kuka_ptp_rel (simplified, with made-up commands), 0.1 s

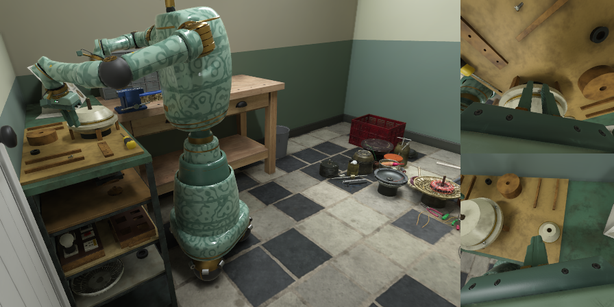R joints 59 87 -57 137 85 -66 -132, 431 -302 988, 52 24 -82, 42 -91 0, 0. L joints 84 17 -80 75 121 -104 -46, 523 35 920, -14 -22 -97, 72 -70 5, 18. Torso joints 311. Base. Camera 487 1223 1237, -42 -80 -42, -87 49 -5

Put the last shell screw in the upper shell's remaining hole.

L: PTP_REL {A1 -0.18, A2 1.78, A3 -0.61, A4 4.23, A5 -4.90, A6 0.71, A7 -0.27}
